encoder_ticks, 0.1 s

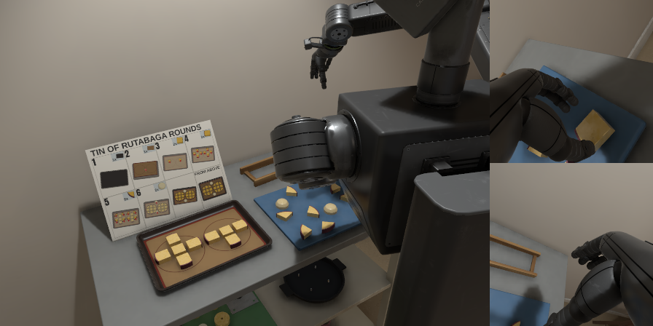R joints 123 12 -110 88 86 -69 77, 568 20 430, 0 0 -100, 100 0 0, 81, tips 13 -10 103, 18 89 104, 3 90 105, -11 90 102, -24 88 86. L joints 50 -13 -88 63 13 -76 83, 472 -183 65, -1 0 -100, -100 5 1, 45, tips 13 -11 105, 20 -68 105, 5 -68 106, -8 -34 55, -18 -33 50. Torso joints 863. Base. Camera -439 359 781, 85 -9 -51, -14 -99 -6
3445,2190,794,3052,3028,1264,2927,81,13,-10,103,18,89,104,3,90,105,-11,90,102,-24,88,86,2616,1896,1052,2770,2196,1182,2987,45,13,-11,105,20,-68,105,5,-68,106,-8,-34,55,-18,-33,50,863,0,0,2048

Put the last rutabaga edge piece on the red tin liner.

3445,2189,794,3052,3028,1264,2927,81,13,-10,103,18,89,104,3,90,105,-11,90,102,-24,88,86,2611,1895,1048,2760,2190,1193,2991,45,13,-10,105,20,-69,105,5,-68,106,-8,-34,55,-18,-33,49,863,0,0,2048
